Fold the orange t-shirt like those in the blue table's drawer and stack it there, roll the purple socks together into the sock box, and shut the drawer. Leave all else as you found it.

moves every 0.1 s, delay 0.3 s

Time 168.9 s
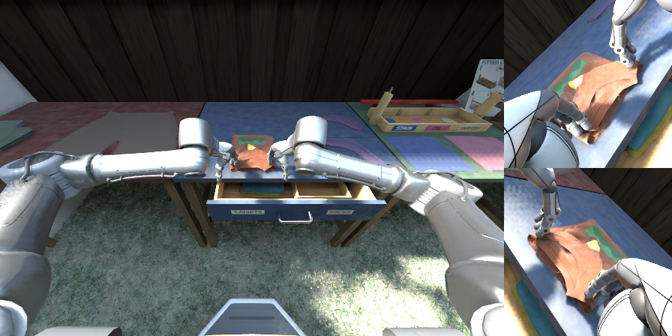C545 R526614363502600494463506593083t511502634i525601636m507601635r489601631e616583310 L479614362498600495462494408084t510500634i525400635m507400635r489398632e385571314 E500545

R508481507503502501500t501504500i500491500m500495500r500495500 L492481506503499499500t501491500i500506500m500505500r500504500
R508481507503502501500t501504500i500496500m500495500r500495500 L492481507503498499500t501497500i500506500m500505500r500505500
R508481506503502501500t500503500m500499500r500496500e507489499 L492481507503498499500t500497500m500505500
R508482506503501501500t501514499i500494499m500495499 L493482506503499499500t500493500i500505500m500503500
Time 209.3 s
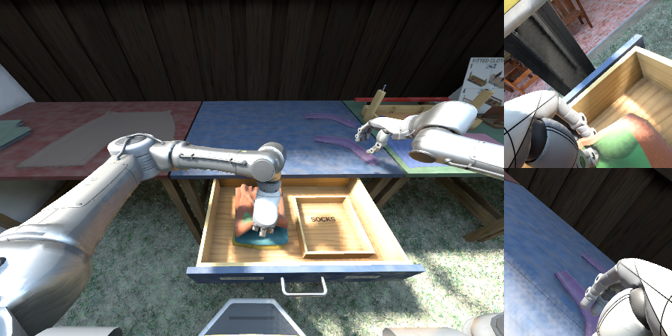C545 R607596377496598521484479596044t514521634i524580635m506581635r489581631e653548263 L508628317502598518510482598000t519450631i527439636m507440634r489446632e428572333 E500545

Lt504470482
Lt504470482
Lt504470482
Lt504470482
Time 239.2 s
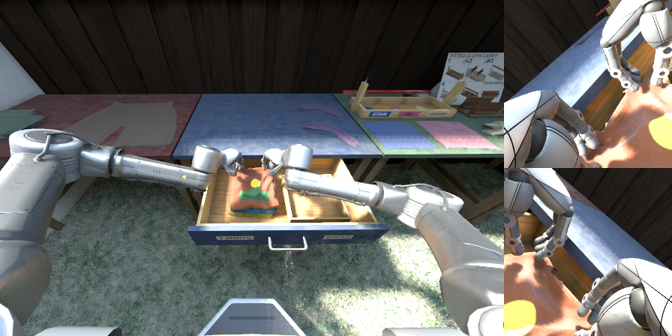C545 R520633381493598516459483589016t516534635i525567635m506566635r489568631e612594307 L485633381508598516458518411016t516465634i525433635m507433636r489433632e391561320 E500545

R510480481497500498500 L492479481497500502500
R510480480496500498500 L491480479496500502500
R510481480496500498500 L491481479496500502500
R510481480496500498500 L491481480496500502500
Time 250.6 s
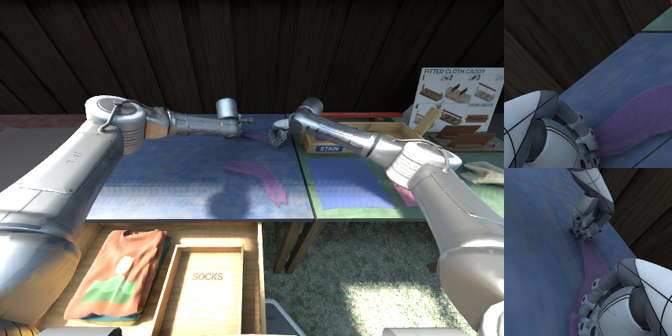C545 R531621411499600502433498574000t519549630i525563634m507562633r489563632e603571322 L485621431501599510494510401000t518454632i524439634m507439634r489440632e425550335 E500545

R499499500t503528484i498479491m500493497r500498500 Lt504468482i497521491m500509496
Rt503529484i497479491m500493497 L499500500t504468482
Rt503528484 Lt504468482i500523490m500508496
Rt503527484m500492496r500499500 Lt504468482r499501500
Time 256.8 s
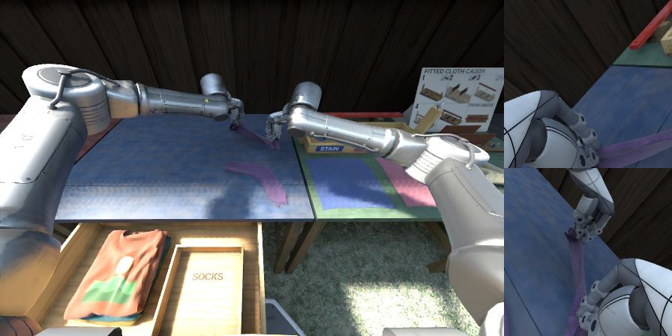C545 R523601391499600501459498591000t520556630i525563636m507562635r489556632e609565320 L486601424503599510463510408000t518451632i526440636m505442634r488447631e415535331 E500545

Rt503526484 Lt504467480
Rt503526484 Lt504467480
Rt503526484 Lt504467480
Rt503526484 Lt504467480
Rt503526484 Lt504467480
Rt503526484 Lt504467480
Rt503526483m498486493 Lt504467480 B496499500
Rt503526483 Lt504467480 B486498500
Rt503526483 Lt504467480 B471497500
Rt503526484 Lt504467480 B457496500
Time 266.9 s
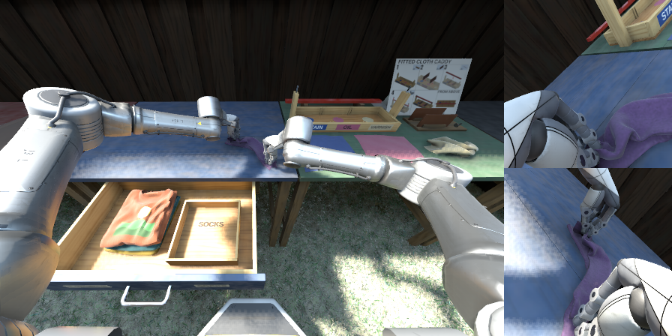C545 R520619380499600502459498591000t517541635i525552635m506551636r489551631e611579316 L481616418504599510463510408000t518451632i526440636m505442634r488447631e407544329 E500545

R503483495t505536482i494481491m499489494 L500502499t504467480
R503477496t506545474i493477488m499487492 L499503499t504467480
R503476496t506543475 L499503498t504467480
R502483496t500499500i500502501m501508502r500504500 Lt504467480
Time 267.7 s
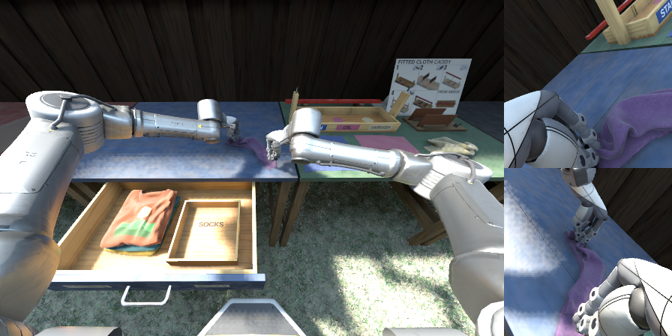C545 R523610376499600502459498591000t518549634i526555636m505544631r489552631e615573315 L480618417504599509463510408000t518451632i526440636m505442634r488447631e407545329 E500545

Rt501505498i500501500 Lt504467480
Lt504467480
R500499499 Lt504467480
Lt504467480
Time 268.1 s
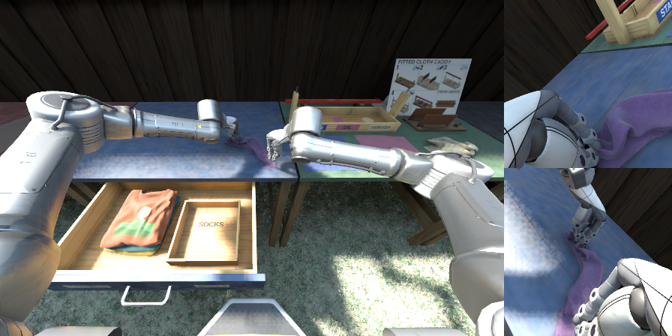C545 R523610376499600502459498591000t517543634i525553635m506554635r489555631e615573315 L480618417504599509463510408000t518451632i526440636m505442634r488447631e407545329 E500545

R496501507m500499499 Lt504467480
R491504518 L499499498t504467480
R487507525i501502500 Lt504467480
R486507527 L498500498t504467480
R486506526 Lt504467480
R486506526 L498499498t504467480
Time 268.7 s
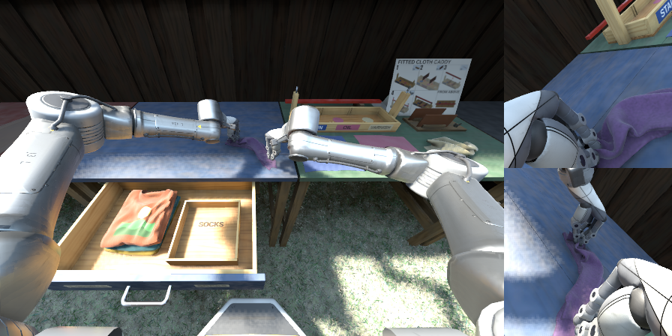C545 R522611378499600502459498591000t517543634i525553635m506554635r489555631e612573317 L480618417504599510463510408000t518451632i526440636m505442634r488447631e406545329 E500545

R490508519i500503500 L498500498t504467480
R495511509 L499502498t504467480
R499512501t501504498i501503500 L500503498t504467480
R500512500 L500503498t504467480
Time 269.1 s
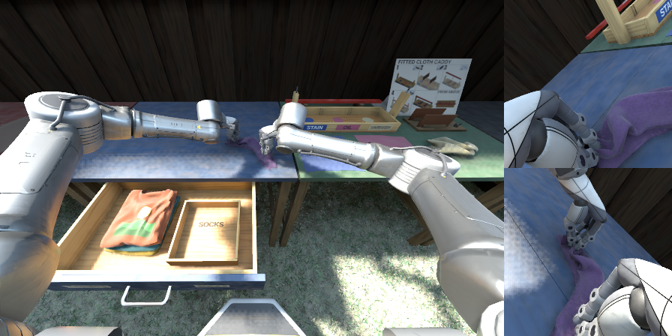C545 R516614389499600501459499591000t517543634i526553635m506554635r489555631e603574321 L480618417504599510463510408000t518451632i526440636m505442634r488447631e406545329 E500545

R500509500 Lt504467480
Rt503515495i499493497m500493499r500496500 Lt504467480
Rt506529487i496485492m500489496 Lt504467480
Rt509541478i493479488m499486494 L500500499t504467480
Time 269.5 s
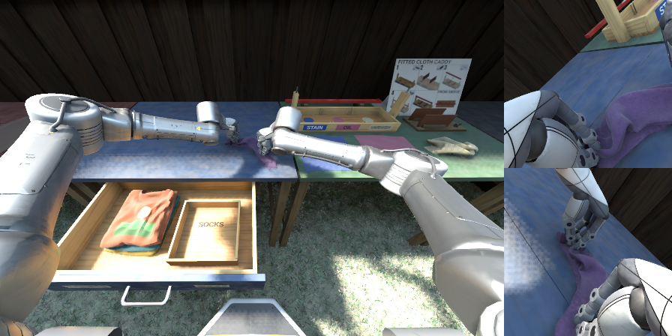C545 R514619393499600501459498591000t517543633i526553635m506554634r489555631e601577322 L480620417504599510463510408000t518451632i526440636m505442634r488447631e406547329 E500545

Ri494477487 Lt504467480
Ri498474486m498490494 Lt504467480
Rt508537479i494473486 Lt504467480
Lt504467480
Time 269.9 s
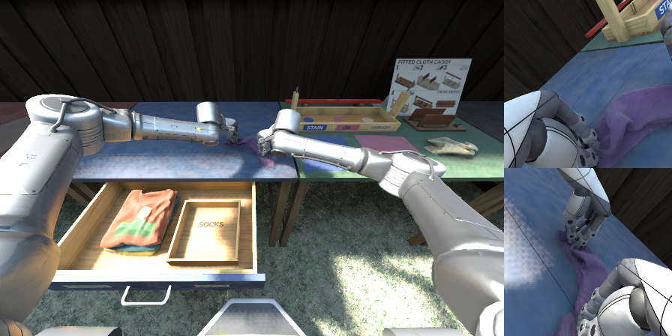C545 R514620394499600502459498591000t518546633i520555636m507549634r489552631e601578322 L480620417504599510463510408000t518451632i526440636m505442634r488447631e406547329 E500545

R501500497e500498501 Lt504467480
R502500495t505535479 Lt504467480
R503500493t504535480i491472486m499495497 Lt504467480
R504500492t504534480 Lt504467480
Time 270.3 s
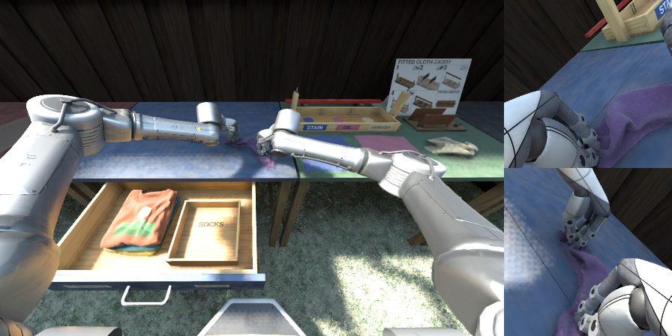C545 R514620394499600502459498591000t519552632i526556636m506545632r489551631e601578322 L480620417504599510463510408000t518451632i526440636m505442634r488447631e406547329 E500545

R504500492t504534480 Lt504467480
R503500493t504534479 Lt504467480
R503500493t504534479 L500499499t504467480
R503500493t504534479 Lt504467480
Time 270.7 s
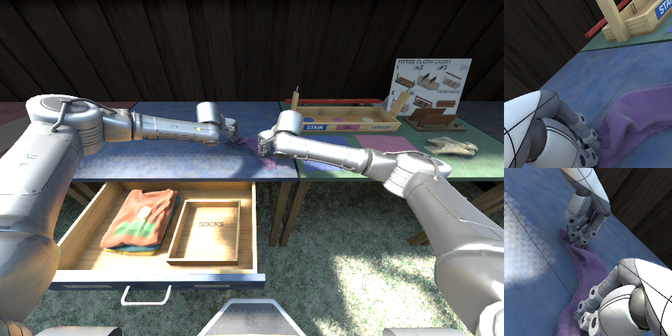C545 R516620391499600502459498591000t519553632i528557637m506543631r489551631e603578321 L480620417504599510463510408000t518451632i526440636m505442634r488447631e406547329 E500545

R504500492t504534479 Lt504467480
R504500492t504534479 Lt504467480
R504500492t504534479 Lt504467480
R503500493t504534479i491475488 Lt504467480
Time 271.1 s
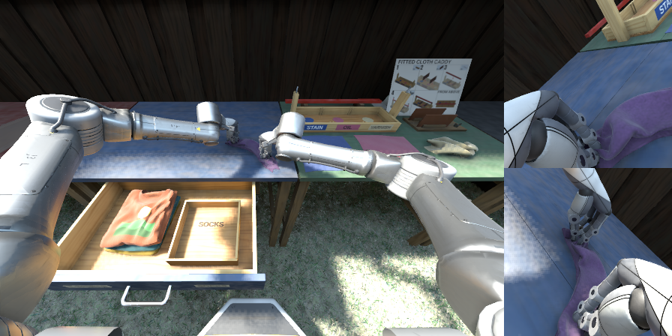C545 R517620389499600502459498591000t519553632i528557637m506543631r489551631e605578320 L480620417504599509463510408000t518451632i526440636m505442634r488447631e406547329 E500545

R503493494t503529483m500499499r500502500 Lt504467480
R503482496t500510494i495488495m501507502r500507500 Lt504467480
R502474497t498490501i498503499m501517504r500512501 Lt504467480
R502472498t497485502i498508500m501519505r500511500 Lt504467480
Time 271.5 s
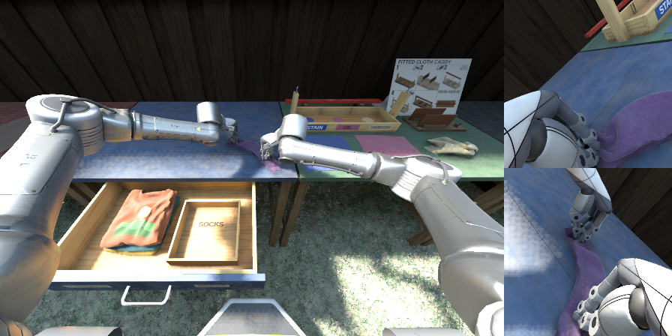C545 R518620386499600502459498591000t519553632i528557637m506543631r489551631e607578318 L480620417504599510463510408000t518451632i526440636m505442634r488447631e406547329 E500545

R501479498i499507500m501517505 Lt504467480
R500489499i499503499m501512503 Lt504467480
R500497499i499500499m499504501 Lt504467480
Lt504467480
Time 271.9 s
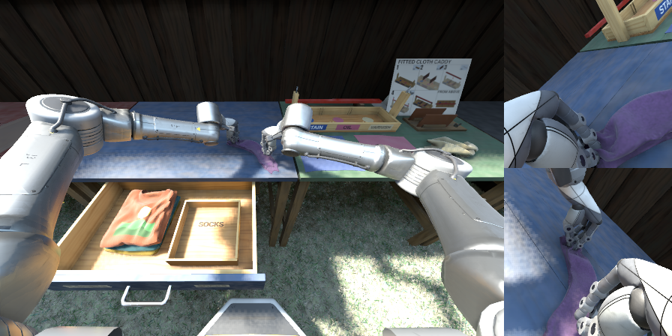C545 R519612385499600502459498591000t519549632i526561636m506551632r489562632e608574319 L480620417504599509463510408000t518451632i526440636m505442634r488447631e406547329 E500545

Rt500499500 Lt504467480
Lt503471484i495521490m501509496r500499500
Lt501487494i497511495m501503498r500495500
L500498499t499505501i499501499m501497500r500491500
Lt498510502i501498500m500495501r500491500
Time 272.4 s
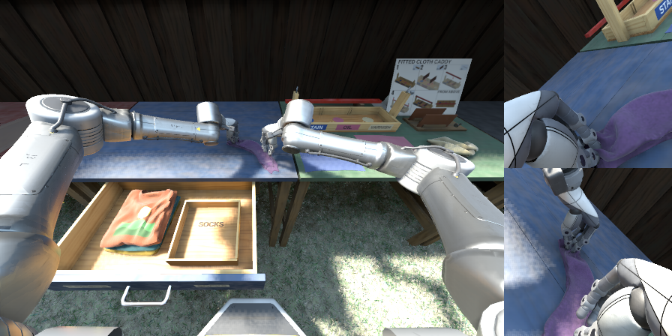C545 R519609385499600502459498591010t516538634i525564635m506564636r489564631e608572319 L480620417504599509463510408000t518451632i526440636m505442634r488447631e406547329 E500545

Lt498511502m500495501
Li500499500m500498501r500499500
Lt499505501i500497500m500497500r500497500
Lt499504500i500496500m500496500r500496500
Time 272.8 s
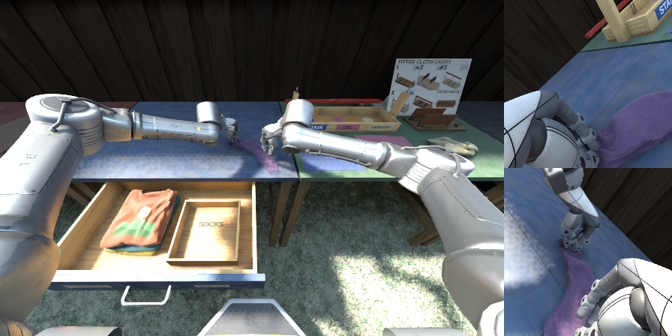C545 R519609385499600502459498591010t516537634i525564635m506564636r489564631e608572319 L480620417504599510463510408000t518453633i525439635m506441634r488441631e406547329 E500545

hold
Lt500501500m500498500
hold
hold
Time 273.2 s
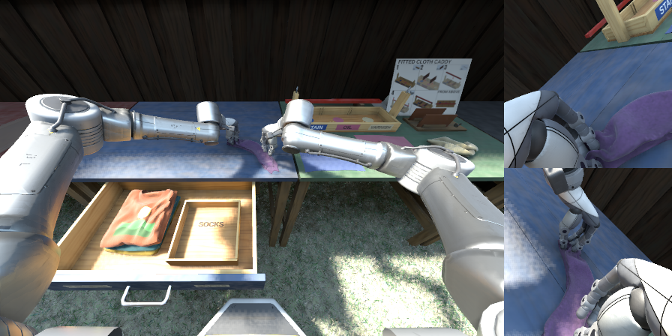C545 R519609385499600502459498591010t516537634i525564635m506564636r489564631e608572319 L480620417504599510463510408012t516464635i525436635m506436635r488435631e406547329 E500545

Lt499503500i500496500m500497500r500496500
L500498499t499504500m500496500
Lm500497500
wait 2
Lt500499500i500501500r500501500
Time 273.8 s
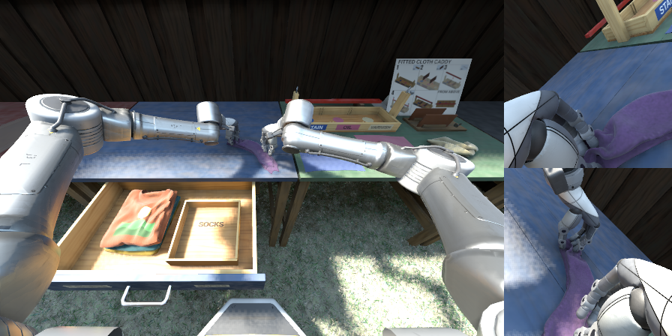C545 R519609385499600502459498591010t516537634i525564635m506564636r489564631e608572319 L480619417504599509463510408019t516467635i525431635m506431635r488431631e406546329 E500545

Lt500503500i500497500m500497500r500497500
Lt499504500i500496500m500496500r500496500
L500498498
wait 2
Lt500499500i500501500m500501500r500501500
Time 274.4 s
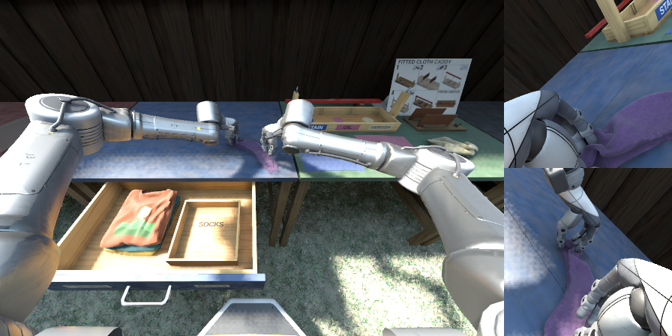C545 R519609385499600502459498591010t516537634i525564635m506564636r489564631e608572319 L480619417504599510463510408026t515471635i525428635m506428635r488427631e406546329 E500545

L500498499t500502500i500498500m500498500r500498500
L500495499
L500493499
L499492499t500499500i500501500m500501500r500501500
L499489498t500501500i500499500m500499500r500499500
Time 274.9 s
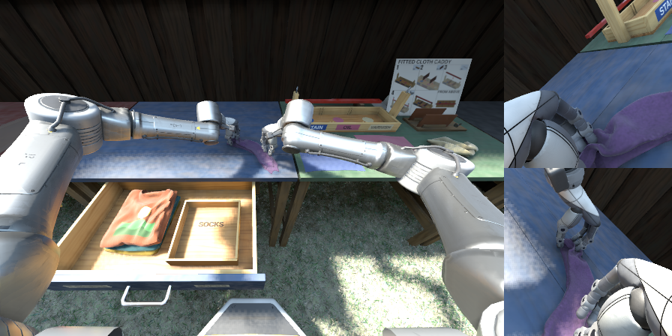C545 R519609385499600502459498591010t516537634i525564635m506564636r489564631e608572319 L480619416504599509463510408031t515473635i525426636m506426635r488425631e406546329 E500545

L498483498
L498478497
L497476497e499483498
L488478495e493482495
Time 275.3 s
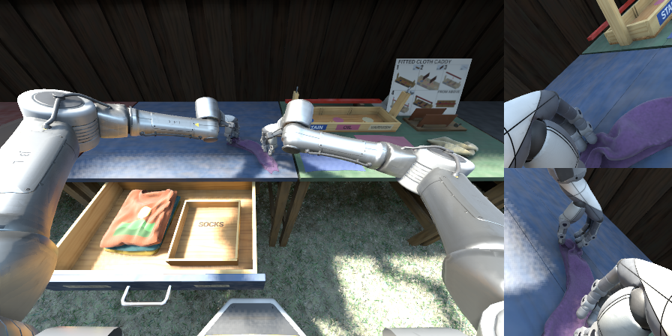C545 R519609385499600502459498591010t516537634i525564635m506564636r489564631e608572319 L479615416504599510463510408033t514474635i525425636m506425635r488424631e405544328 E500545

L475478491
L465479488
L462479488
L462484487
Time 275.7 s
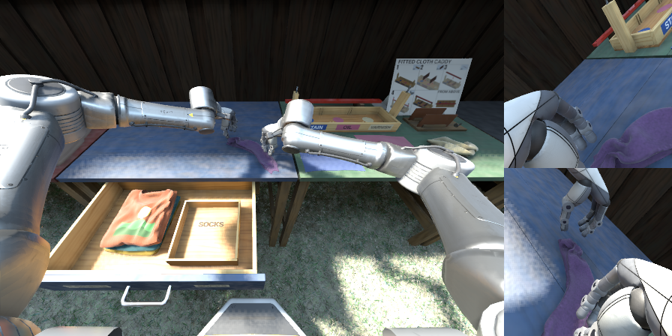C545 R519609385499600502459498591010t516537634i525564635m506564636r489564631e608572319 L476606415504599510463511408035t514475635i525424636m506424635r488423632e402537327 E500545

L461491485e474490480
L460497483e474493479
L459498483e475494478
L460497483e477493478
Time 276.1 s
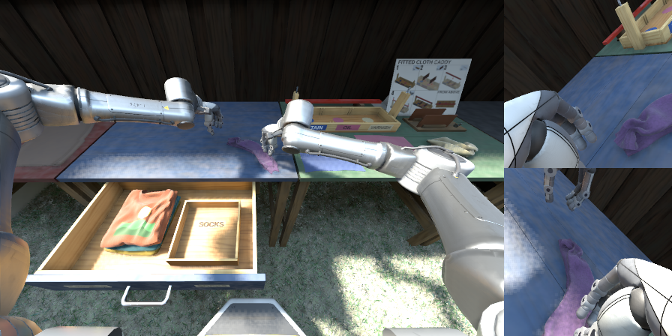C545 R519609385499600502459498591010t516537634i525564635m506564636r489564631e609572319 L460599410504599510463511408035t514475635i525424636m506424635r488423632e390532319 E500545

L460497484
L471497487
L487499493
hold
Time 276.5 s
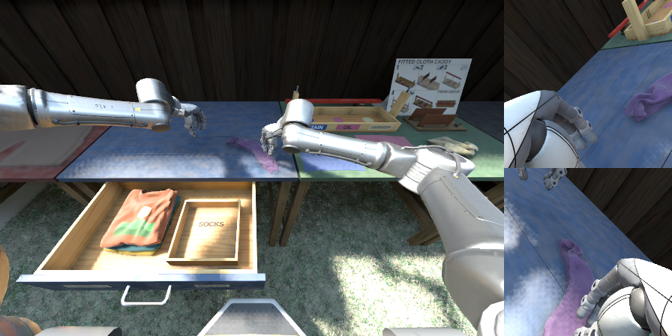C545 R519609385499600502459498591010t516537634i525564635m506564636r489564631e609572319 L443598404504599510463511408035t514475635i525424636m506424635r488423632e379528309 E500545

hold
L501499499
hold
hold
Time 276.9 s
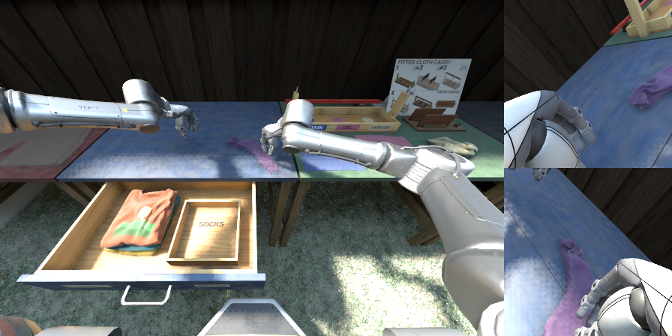C545 R519609385499600502459498591010t516537634i525564635m506564636r489564631e609572319 L438598402504599510463511408035t514475635i525424636m506424635r488423632e374527304 E500545

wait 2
L501498498
L501498497 B501500500
L502499496 B502501500
L503500495 B504503500
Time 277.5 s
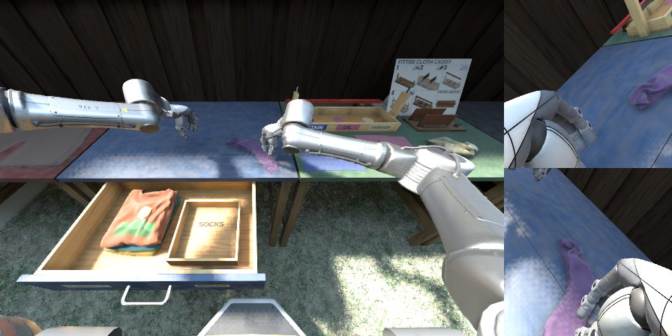C545 R519609385499600502459498591010t516537634i525564635m506564636r489564631e609572319 L438598402504599509463510408035t514475635i525424636m506424635r488423632e374527304 E500545

L503500493 B506504500
L503499492 B507504499
L504499491 B508504499
L506498489 B510506500
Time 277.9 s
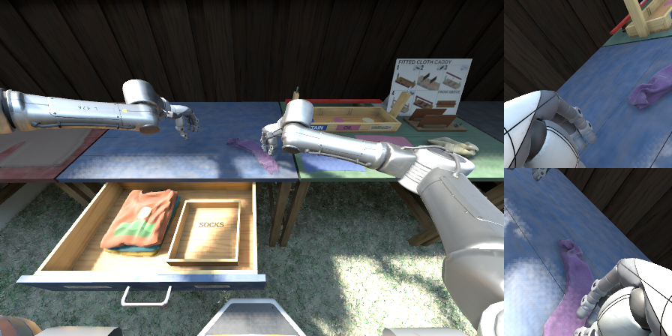C545 R519609385499600502459498591010t516537634i525564635m506564636r489564631e608572320 L438598401504599510463510408035t514475635i525424636m506424635r488423632e374527304 E500545

L507499487 B511507500
L506500487 B512507499
L507500485 B513507499
L509498485 B514508500
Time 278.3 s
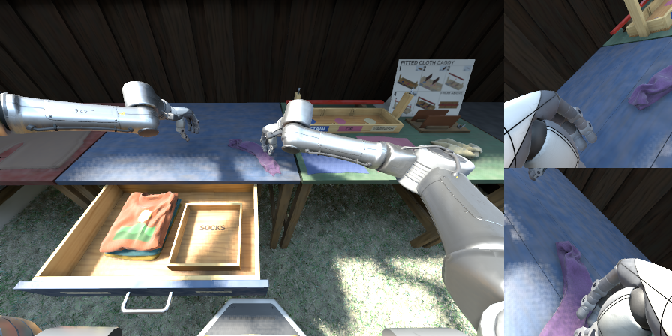C545 R519609385499600502459498591010t516537634i525564635m506564636r489564631e608572320 L440598397504599510463511408035t514475635i525424636m506424635r488423632e372527303 E500545

L508499485 B514508500
L507499484 B515508499
L508500483 B515508499
L509499484 B515509499
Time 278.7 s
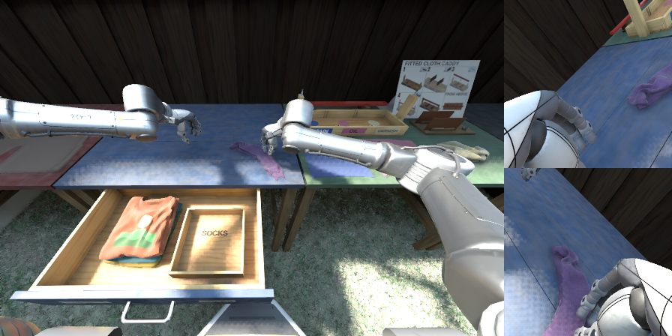C545 R519609385499600502459498591010t516537634i525564635m506564636r489564631e608572320 L442598392504599510463511408035t514475635i525424636m506424635r488423632e370528301 E500545

L509499484 B515509500
L508499484500500500500 B514508500
L507499485e501498500 B514508500
L508499486 B513508499
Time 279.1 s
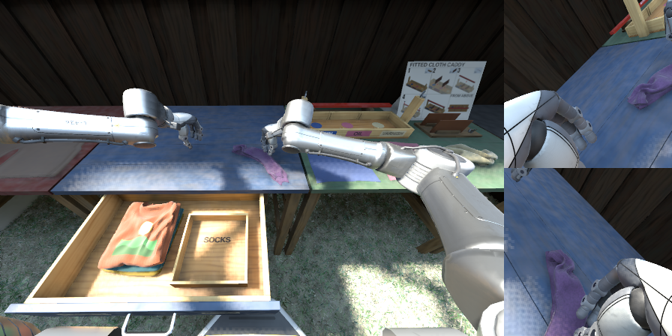C545 R519609385499600502459498591010t516537634i525564635m506564636r489564631e608572319 L446598385504599510463511408035t514475635i525424636m506424635r488423632e369529299 E500545

L508499487 B513507499
L506500488 B511506499
L506499489 B510506500
L505499490 B509505500
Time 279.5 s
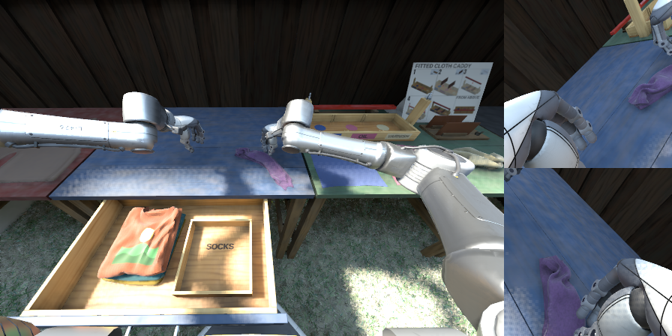C545 R519609385499600502459498591010t516537634i525564635m506564636r489564631e608572320 L448597380504599510464511408035t514475635i525424636m506424635r488423632e368528299 E500545

L504499491 B508504500
L504499493 B506503500
L504499494 B504503500
hold
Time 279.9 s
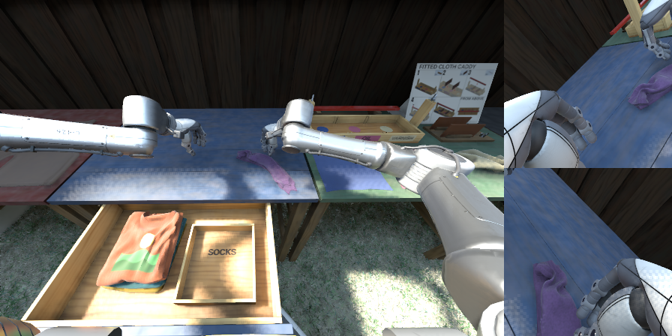C545 R519609385499600502459498591010t516537634i525564635m506564636r489564631e609572319 L451598375504599510464511408035t514475635i525424636m506424635r488423632e368529297 E500545

B501501499
hold
L501499499
hold
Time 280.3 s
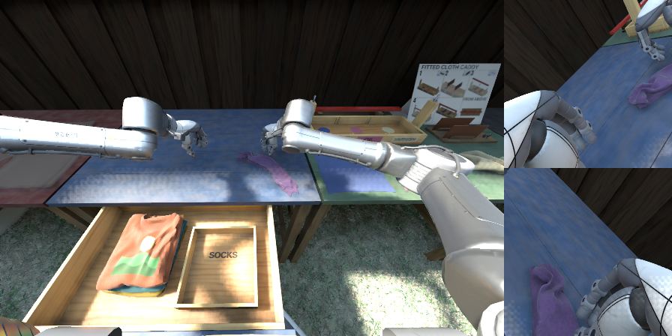C545 R519609385499600502459498591010t516537634i525564635m506564636r489564631e608572319 L452598373504599510464511408035t514475635i525424636m506424635r488423632e368529297 E500545

hold
R494498500499494500500t500499500i500501500m500501500r500501500
R488497502498488500500t499495500i500505500m500505500r500505500
R484496503498486500500t499492500i500508500m500508500r500508500
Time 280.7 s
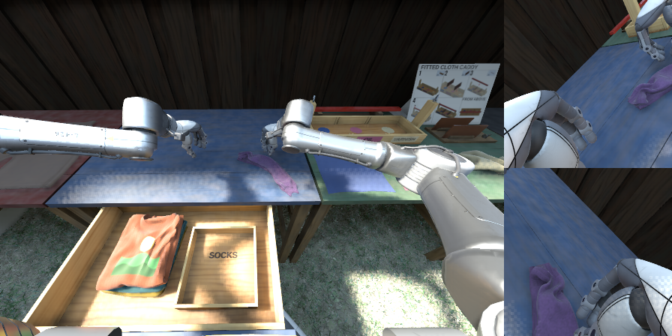C545 R519609385499600502459498591010t516537634i525564635m506564636r489564631e608572319 L452598373504599510463511407035t514475635i525424636m506424635r488423632e368529297 E500545

R484496503498486500500i500508500m500508500r500508500
R484496502498485500500t499495500
R485496502498485500500i500502500
R485496502498485500500
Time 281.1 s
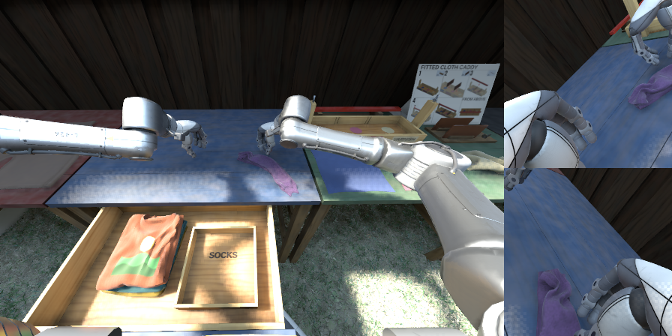C545 R515609386499600499447500585019t516533634i525568635m506568636r489569631e606570321 L452598373504599510464511407035t514475635i525424636m506424635r488423632e368529297 E500545

R485496503499486500500
R484499502499486500500t499496500i500504500m500504500r500504500
R484501502499486500500t499493500i500507500m500507500r500507500
R485502502499486500500t499492500i500508500m500508500r500508500
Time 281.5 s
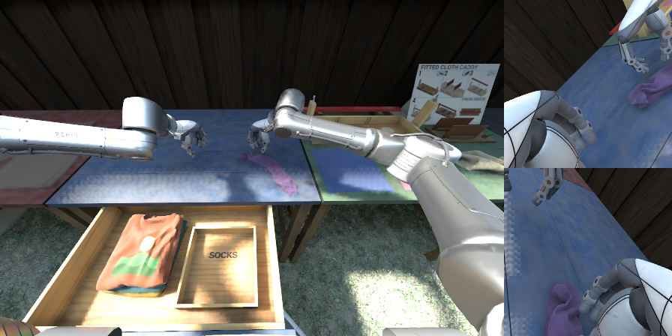C545 R508608387500600496430503571028t515529634i525573635m506573636r489573631e601567325 L452598373504599510464511407035t514475635i525424636m506424635r488423632e368529297 E500545

R485501502499485500500
R485501502499485500500
R484502502499486499500
R484502502499486499500
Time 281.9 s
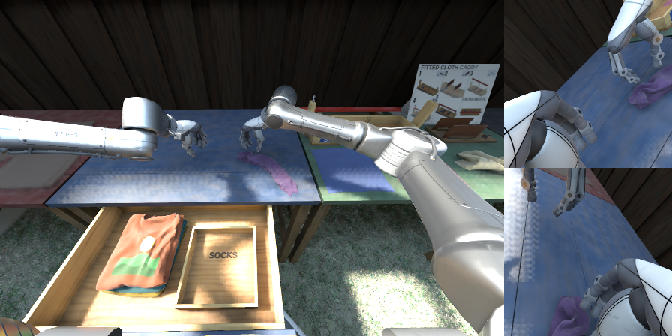C545 R502608388502600494418505558038t514524634i525578635m506578636r489578631e594565328 L452598373504599510464511407035t514475635i525424636m506424635r488423632e368529297 E500545

R485501502499487500500
R492500501500492500500
R498499500
hold
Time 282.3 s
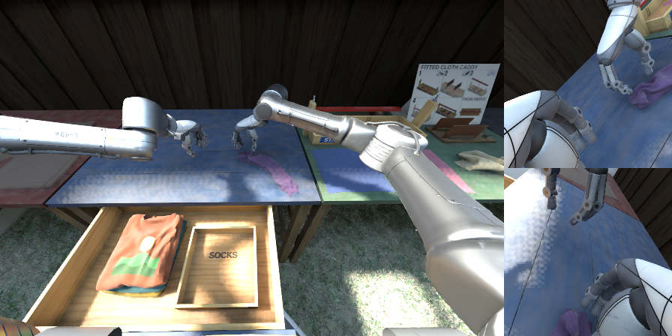C545 R495609390504600493407507536045t514520634i525581635m506581636r489582631e585564331 L452598373504599510464511407035t514475635i525424636m506424635r488423632e368529297 E500545

R501499498
R500500498500499501500
R500506498500498501500
R500511497501497502500
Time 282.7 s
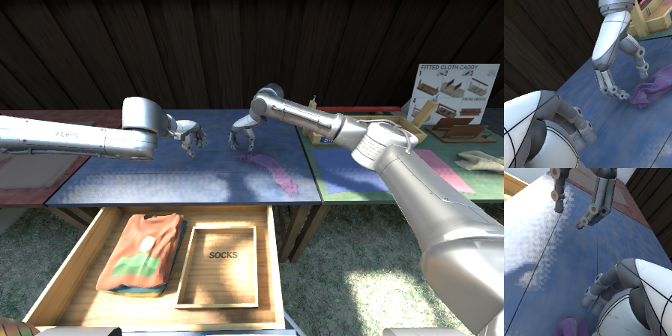C545 R493610390505600493405507530045t514520634i525581635m506582636r489582631e582564332 L452598373504599510464511407035t514475635i525424636m506424635r488423632e368529297 E500545

R499514497501496503500
R499514497501495504500
R500512497
R502509498e500504499
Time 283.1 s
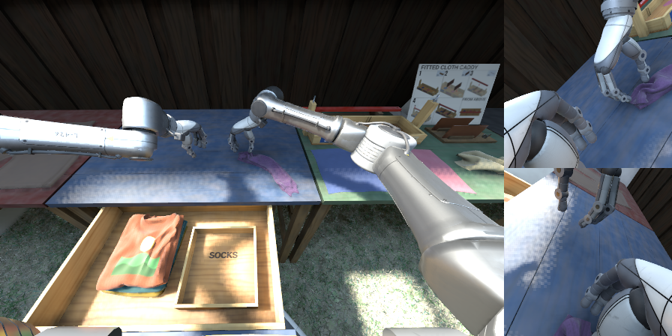C545 R492612390504600494404505527045t514520634i525581635m506582636r489582631e582566332 L452598373504599510463511408035t514475635i525424636m506424635r488423632e368529297 E500545

R502508499
R502507499
R501506499
R501503499
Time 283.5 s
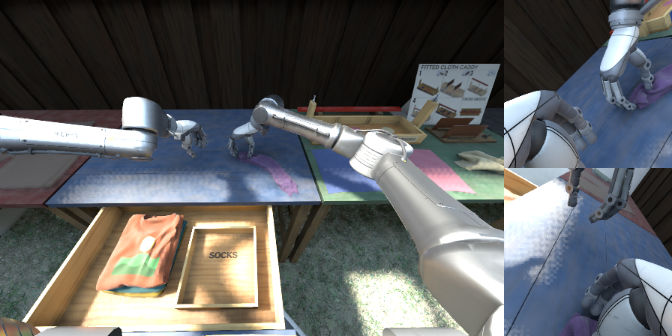C545 R492617389501600495403502523045t514520634i525581635m506582636r489582631e582570331 L452598373504599510463511408035t514475635i525424636m506424635r488423632e368529297 E500545

R501502499
R501502499
hold
hold
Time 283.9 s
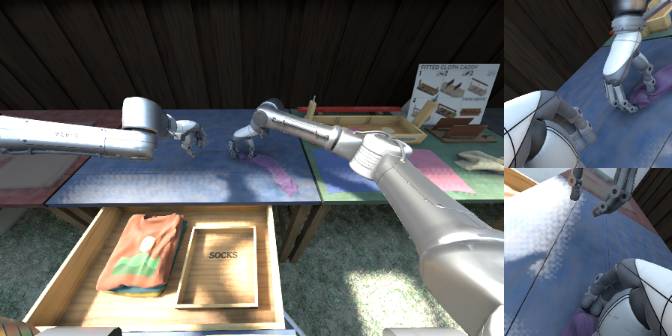C545 R492620389501600495403502523045t514520634i525581635m506582636r489582631e582571331 L452598373504599510464511407035t514475635i525424636m506424635r488423632e368529297 E500545

R502501499t500502500i500498500m500498500r500498500
R503500498t501504500
R503500498t500503500i500499500m500499500r500495500
R503500498t501509498i500497499m500498499r500494500
R503500498t501515497i499493499m500496499
